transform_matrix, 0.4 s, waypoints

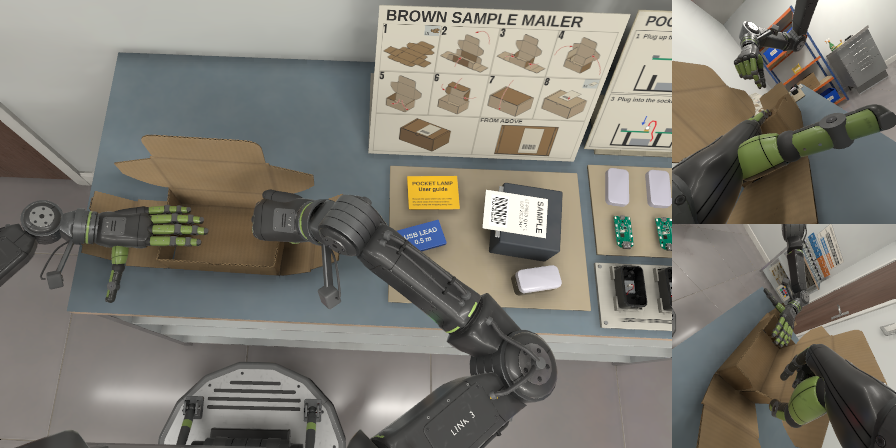R 437 -130 154, 34 3 -94, 4 100 4, 18, tips 15 23 124, 15 70 125, 7 43 74, -10 41 66, -21 39 59. L 431 100 7, -2 -52 -85, -5 85 -52, 96, tips 122 -1 36, 26 -145 95, 5 -153 102, -17 -144 97, -38 -123 85. Base. Camera 163 -228 1014, 31 1 -95, 2 -100 0
right matrix: -0.938 0.038 0.343 0.437 0.050 0.998 0.026 -0.130 -0.342 0.041 -0.939 0.154; gripper: 0.018; thumb: 0.015 0.023 0.124; index: 0.015 0.070 0.125; middle: 0.007 0.043 0.074; ring: -0.010 0.041 0.066; little: -0.021 0.039 0.059
left matrix: -0.999 -0.049 -0.016 0.431 -0.034 0.852 -0.522 0.100 0.039 -0.521 -0.853 0.007; gripper: 0.096; thumb: 0.122 -0.001 0.036; index: 0.026 -0.145 0.095; middle: 0.005 -0.153 0.102; ring: -0.017 -0.144 0.097; little: -0.038 -0.123 0.085
base: 0.000 0.000 0.000

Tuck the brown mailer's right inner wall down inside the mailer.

right matrix: -0.986 0.040 0.162 0.431 0.055 0.995 0.088 -0.214 -0.158 0.095 -0.983 0.188; gripper: 0.019; thumb: 0.015 0.024 0.124; index: 0.016 0.070 0.125; middle: 0.007 0.044 0.074
left matrix: -0.997 -0.065 -0.036 0.431 -0.037 0.858 -0.513 0.100 0.064 -0.510 -0.858 0.001; thumb: 0.122 0.001 0.035; ring: -0.018 -0.145 0.097; little: -0.040 -0.121 0.088
